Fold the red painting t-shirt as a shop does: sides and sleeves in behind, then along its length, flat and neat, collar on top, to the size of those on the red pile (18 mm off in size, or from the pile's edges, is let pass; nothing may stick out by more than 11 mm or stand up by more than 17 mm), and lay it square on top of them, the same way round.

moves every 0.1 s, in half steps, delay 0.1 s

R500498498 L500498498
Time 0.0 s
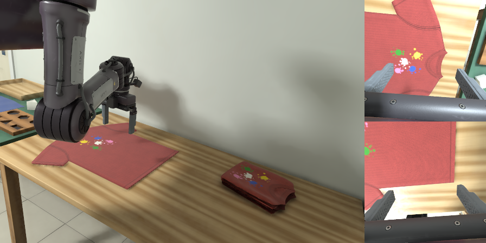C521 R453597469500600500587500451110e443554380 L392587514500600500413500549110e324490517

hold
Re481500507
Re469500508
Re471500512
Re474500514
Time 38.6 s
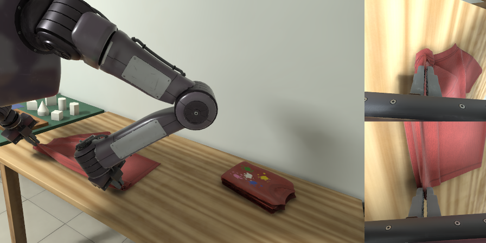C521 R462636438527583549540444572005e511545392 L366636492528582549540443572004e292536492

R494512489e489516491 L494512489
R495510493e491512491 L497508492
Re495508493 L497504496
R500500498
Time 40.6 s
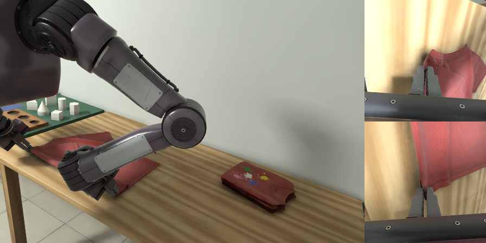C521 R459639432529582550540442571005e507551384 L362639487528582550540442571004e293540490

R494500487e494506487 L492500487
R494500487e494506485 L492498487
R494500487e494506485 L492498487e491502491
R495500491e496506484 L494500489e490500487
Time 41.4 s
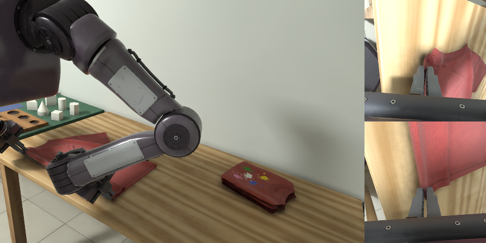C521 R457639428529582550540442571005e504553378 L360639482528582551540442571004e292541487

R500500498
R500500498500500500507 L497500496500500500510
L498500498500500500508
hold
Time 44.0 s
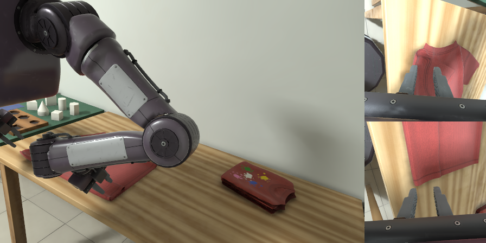C521 R455626424529582550540442571029e500551363 L357626478528582550539442572028e286535484

R500478498e492490473 L500478498
R498484498e494496483 L500486498500500500503
L500492498
hold
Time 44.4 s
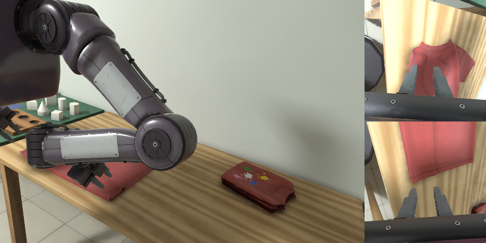C521 R455621423529582550540442571029e499550357 L357621477528582550540442571028e285533483

hold
hold
R500498498
hold
hold
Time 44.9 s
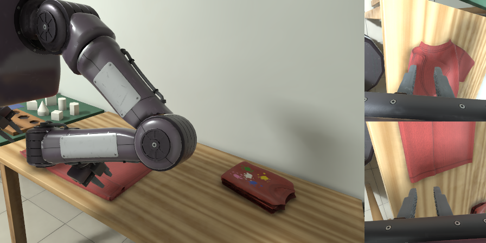C521 R455621423529582550540442571029e499550357 L357621477528582550539442571031e284533483

hold
hold
hold
L502500500
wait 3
R505498505 L507496507498500500500
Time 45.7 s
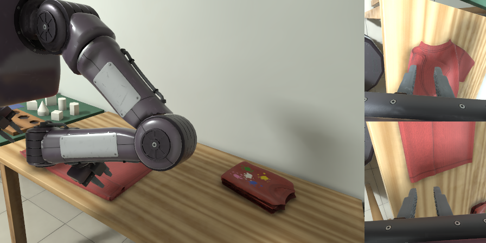C521 R455621423529582550540442571029e499550357 L357621477528582550539442571031e285533483

R508496515498500502500e504492497 L514494516
R511494523494500503500e505488495 L522492525496500503500
R516494528494500503500e510486503 L530490530494500503500
R519494536495500505500 L538488539492500503500
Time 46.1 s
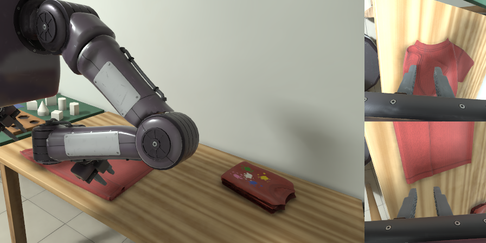C521 R456620427528583548541444572029e499548357 L360620481528583549540444572031e285531484

R522492541493500505500 L540488543493502505500
R519494538493500505500 L538488539493500505500
R516496530494500503500 L531492532494500503500
R512494527494498503500 L528494526494502503500
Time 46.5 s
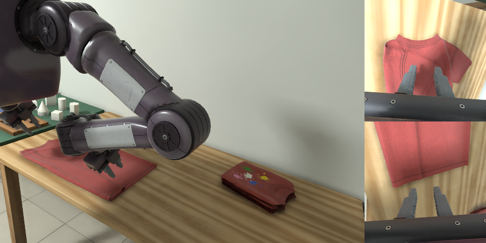C521 R461619435525586544543449575029e504543360 L369618490525586544542449575031e284525486

R510494525495498505500 L526494525494502503500
R511496521497500505500 L521496523494500503500
R507498519497500505500 L521498519494500503500
R506500517494498503500 L519498520494500503500
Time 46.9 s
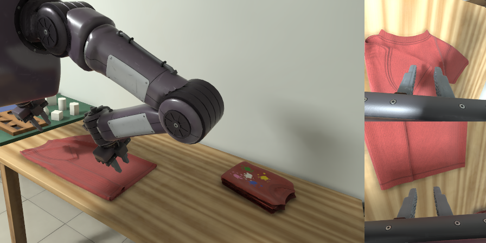C521 R464618442523588541543453577029e508535360 L375616497523588541543453577031e286523489

R510500515494498503500 L519498520494500503500
R508502515494500503500 L519498522494500503500
R513504520494500503500 L524500525492500503500
R516504524493500505500 L528500528493500505500
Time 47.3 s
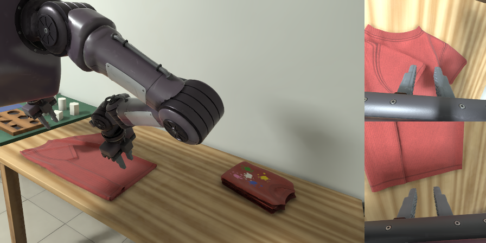C521 R467618447522590538544456579029e507537361 L380616502522590538544456579031e291527494

R518504528491500505503 L531500534493500505500
R521504533491500505500 L538502541491500505500
R521506537489500506500 L542504542489500508500e564526541
R521510537487500506500 L542506542489500508500
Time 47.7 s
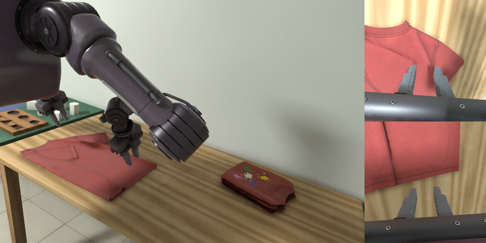C521 R472619455517593532546464581029e502553370 L389616512518593531545464582031e305536503

R521510537489500506500e499524567 L542508542491500505500
R519510536488500504500e513506563 L540512541491500505500
R517512532489498506500e510498559 L538512539491500505500
R517516532489498506500e510496553 L538514537491500505500
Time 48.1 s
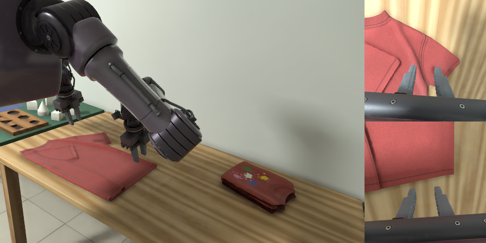C521 R476621463514596524547472583032e503556381 L397618520514596524547472584031e314539508

R516518530491500505500e509494551 L537518535491500505503
R516518530491500505500e509492549 L535522533489502508500
R516520528491500505500e507490548 L533522532489500506500
R514522526491500505500e505488548 L532524530491500505500
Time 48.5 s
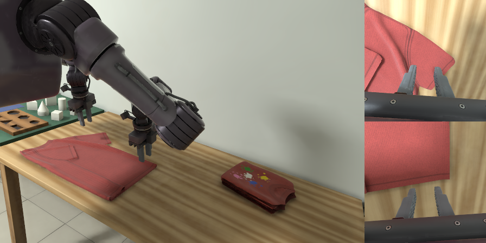C521 R480625470509598516548481586032e505555392 L406623529509598516548481586032e327542511

R511524523489500506500e500490546 L532528528491500505500
R513524522489500506500e499490547 L530530526491500505500
R511526521491500505500e500488544 L528530526493500505500
R509526519493500505500e500488540 L523530521493500505500
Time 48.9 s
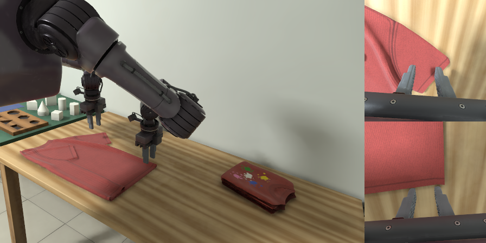C521 R483631476505600508549491587032e505552402 L413629536505600508549491587034e340544513

R508522513493500505500e497490537 L518528516492500503500
R505518509494500503500e497492533 L514522512494500503500
R503516508496500503500e496494527 L511518509496500503500
R501512506496500503500e495496523 L509514507496500503500
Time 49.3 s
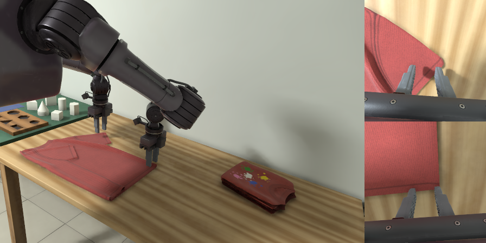C521 R485636480501600502549498587032e505550409 L418636540501600502549498587034e351545512

R500508502e497496519 L505508503
L500502500
hold
hold
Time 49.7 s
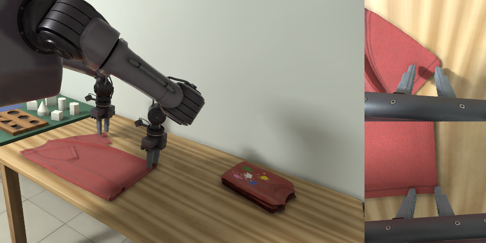C521 R486638481500600500549500587032e505549412 L420638541500600500549500587034e356545512

R500498498
hold
hold
R498502498 L500504498
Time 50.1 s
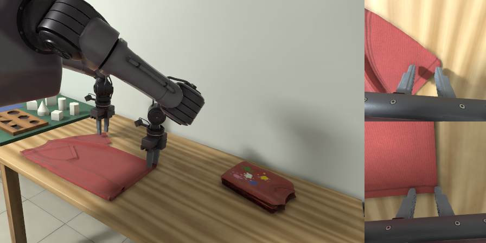C521 R486638481500600500549500587032e505549412 L420638541500600500549500587034e356545512

R498508498 L500508498
R498512498 L497510496
R498512498 L498510498
R498512498 L498510498
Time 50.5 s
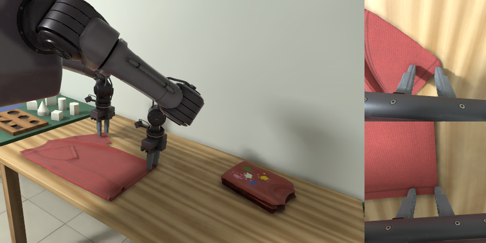C521 R486640481500600500549500587032e504550412 L420640541500600500549500587034e356546511

R500512498 L498508498
R500510498 L498508498
L498506498
R500506498
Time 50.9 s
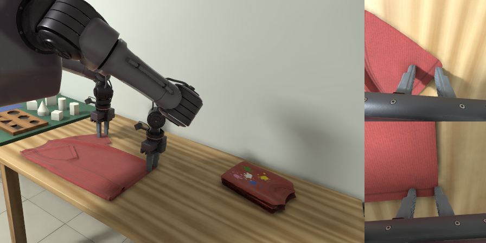C521 R486642481500600500549500587032e504550412 L420642541500600500549500587034e357546511

hold
R500504498
L498502498
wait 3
R500502498500500500494 L498502498500500500492
hold
R500504498500500500494 L498502498500500500492
hold
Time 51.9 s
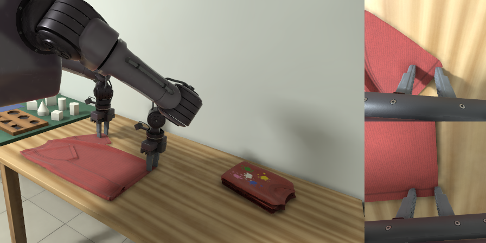C521 R486642481500600500549500587032e504550413 L420642541500600500549500587034e357546511

hold
hold
R500504498500500500492 L498502498500500500492
hold
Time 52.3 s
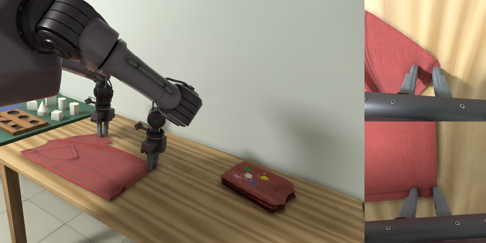C521 R486642481500600500549500587027e504550413 L420642541500600500549500587026e357546511

hold
L498504498
hold
hold
L498502498
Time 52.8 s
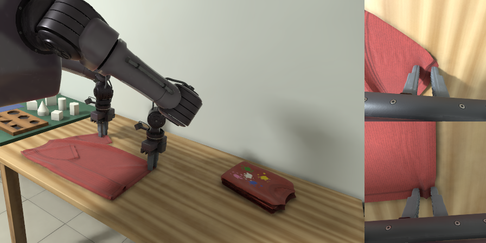C521 R486642481500600500548500587019e504550413 L420642541500600500549499587019e357546511

hold
R498504498500500500492 L496502499500500500493
hold
L498504498
hold
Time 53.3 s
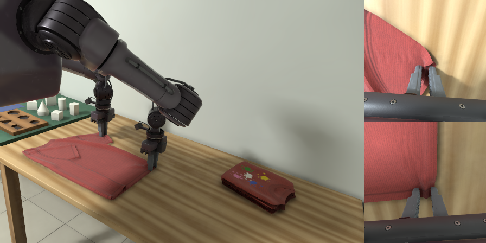C521 R486642481500600500548500588019e504550413 L420642541500600500549499587012e357546511

hold
R499504496 L496502499
R499504496500502500494 L496502499500500500494
R500504498500502500494 L498502498500500500494
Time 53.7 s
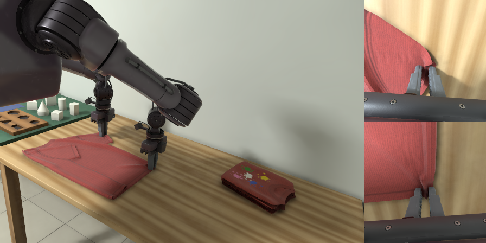C521 R486642481500600500548500588012e504550413 L420642541500600500549499587012e357546511

L496502499500500502494
L496504499
hold
hold
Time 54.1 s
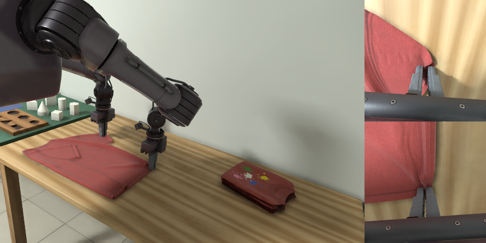C521 R486642481500600500549500587003e504550413 L420642541500600501549500587003e357546511

hold
hold
R499506496
hold
R499504496
hold
hold
hold
hold
L497502496
hold
L498504498
hold
hold
R499506496
hold
hold
R499504496
hold
hold
hold
R499506496
hold
R499504496
hold
hold
hold
hold
hold
R499506496
hold
R499504496
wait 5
R499506496
hold
R499504496
hold
hold
hold
hold
R499506496
hold
R499504496
hold
hold
hold
R499504496500500498500 L498498498500500498500
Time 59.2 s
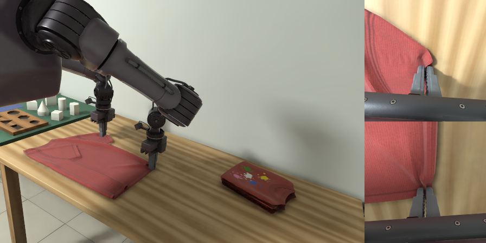C521 R486642481500600500549500587003e504550413 L420642541500600500549500587003e358546511

R499502496502498498500 L498494498500498498500
R499498496504498497500 L496488499502498498500
R499496496504500497500 L495482497504500497500
R499494496504500497500 L497478494504500497500
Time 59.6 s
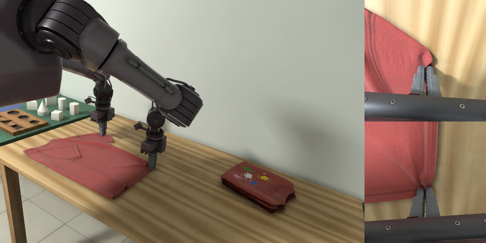C521 R486642481501600501548498588003e504550412 L420641541501600501549499587003e356546511

R497490496504500497500 L495476495504500497500
R497488496506500497500 L495472495506500497500
R497488496508500497500 L495470493506500497500
R497486494507500495500 L494466487507500495500
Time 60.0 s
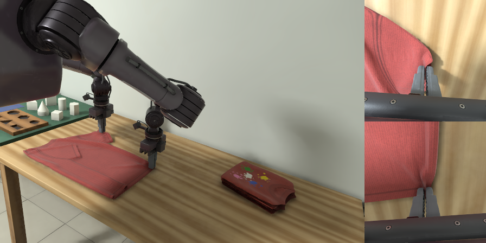C521 R486640480503600504548495587003e505550409 L419636541503600504549495587003e350545512

R497486492507500495500 L490464485507500495500
R495486493508500497500 L488464484508500497500
R495486493508500497500 L489464481508500497500
R495486493507500495500 L487466478507500495500
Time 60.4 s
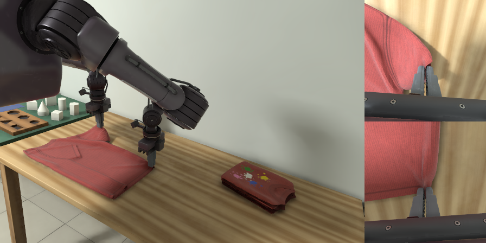C521 R485637479506599511548487587003e508549404 L417627537506599511548487587003e341543513

R497486492507500495500 L487468478507500495500e470484504
R495486491509500495500 L484470474507500495500e475476508
R494488489509500495500 L484470472507500495500
R492490489508500497500 L482472470508500497500
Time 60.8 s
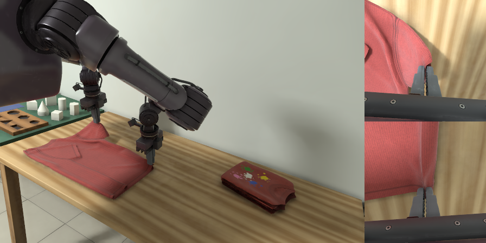C521 R484634478510598516547481586003e509548400 L415621533510598516548481586003e335540514

R494488489508500497500 L481474468508500497500
R492490489507500495500 L481478468507500495500
R494492487507500495500 L481480466507500495500
R492492487510500497500 L479482465508500497500
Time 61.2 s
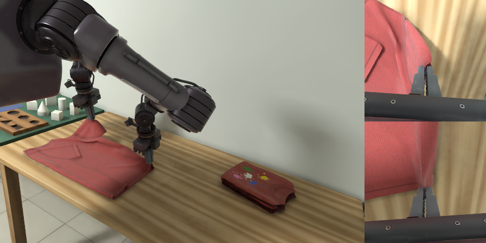C521 R483632476513597522547474585003e510546396 L411615526513597522547474584003e328539513

R492492487509500495500 L479484465508500497500
R492492487507500495500 L479488463507500495500
R492494485508500497500 L479490463507500495500
R492496487508500497500 L479492463508500497500
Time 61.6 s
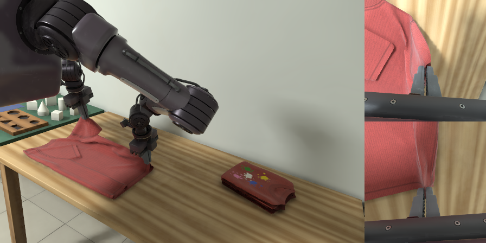C521 R482631473516595528546468583003e511545391 L406612518516595528546468583003e322538511

R494496487507500495500 L479496463508500497500
R492498487509500495500 L479500463507500495500
R492498487509500495500 L479500463507500495500
R492500485507500495500 L477504463508500497500
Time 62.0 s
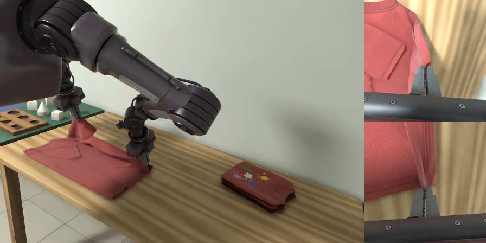C521 R480630470519592534545461580003e511544386 L402611511520592533545461581003e317539509

R492502485508500497500 L479508465510500497500
R492502489510498497500 L481510464509500495500
R494502489509500495500 L481512464507500495500
R492502487507500495500 L481516468507500495500
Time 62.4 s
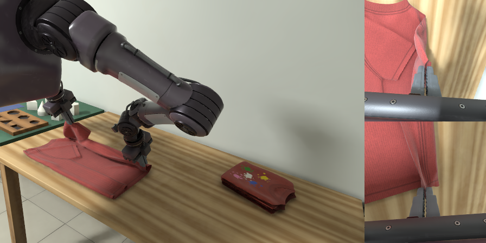C521 R479630468522589540543455578003e512542381 L397613503523589539543455578003e312540506

R494504487507500495500 L483518468507500495500
R495504491508500497500 L486516474507500495500
R495504493506500497500 L491514479
R497504494506500497500 L494512483503500495500e518462526
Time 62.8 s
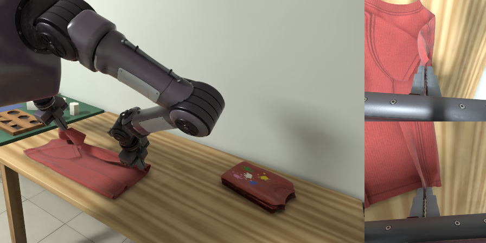C521 R477631465525586544542449575003e512540378 L394617496525586544542449575003e306536504

R497506494506500497500 L494514483505500495500e542458541
R497506492506500497500 L490516483506500497500e565462547
R497504492506500497500 L492518483504500497500e564488535
R497504494506500497500 L496516484503500495495e540524511
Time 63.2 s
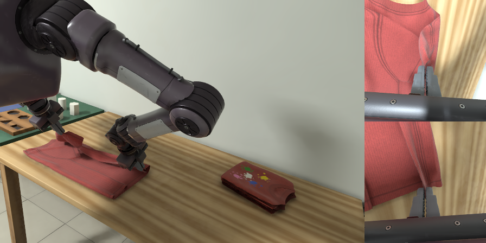C521 R477633464527584548541445573003e512541378 L392620492527584547541446573003e315527512

R497504494504500497500 L486514490504500497500e523546495
R495502495 L483512492e513540490
R495502497 L489512493502498500500e509530493
R498504498 L495510495e507520495
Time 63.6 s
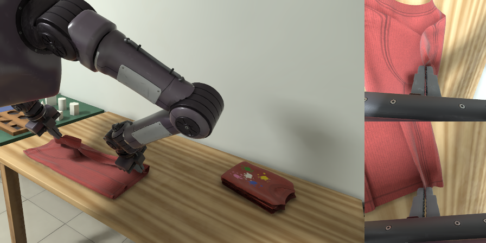C521 R476634463528582550540443572003e512541378 L390623490529582549540443572002e321534513

R500504498 L497508494e503514495
Le499508496
hold
hold
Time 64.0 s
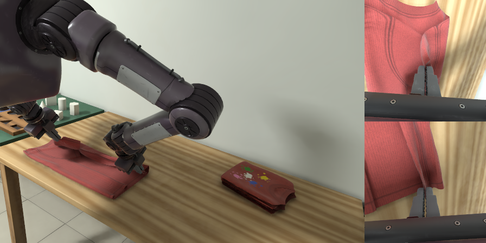C521 R476634463528582550540443572003e511542378 L390625490528582550539443572002e323537512

hold
hold
hold
L497498496
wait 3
R497498496 L497500494e497506496
R495498493 L495502493e499512494
